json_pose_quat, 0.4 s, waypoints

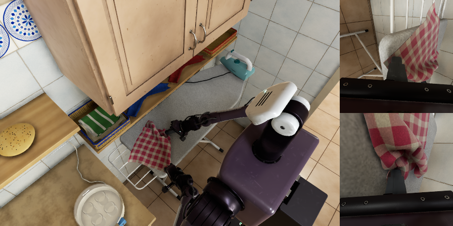R 574 -130 896, 63 40 -67, 56 35 75, 0. L 412 53 896, 70 -13 -70, 69 -12 71, 0. Base. Camera 41 399 2140, 40 -42 -81, -74 -68 -2
{"right": {"position": [0.574, -0.130, 0.896], "rotation": [0.197, 0.441, 0.799, 0.358], "gripper": 0.000}, "left": {"position": [0.412, 0.053, 0.896], "rotation": [0.297, 0.707, 0.593, 0.247], "gripper": 0.000}, "base": [0.000, 0.000, 0.000]}

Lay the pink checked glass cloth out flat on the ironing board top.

{"right": {"position": [0.548, -0.146, 0.891], "rotation": [0.203, 0.466, 0.790, 0.343]}, "left": {"position": [0.412, 0.053, 0.894], "rotation": [0.294, 0.708, 0.593, 0.246]}}
